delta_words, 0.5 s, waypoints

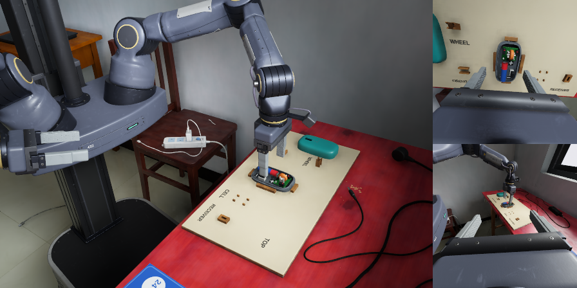R -297 416 633, 89 21 41, 45 -19 -87, 110. L 114 593 790, 1 100 1, -56 1 -83, 83. Camera 661, -3 56 83, 100 5 0

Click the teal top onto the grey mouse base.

R right 0 L left 9 down 35 near 8
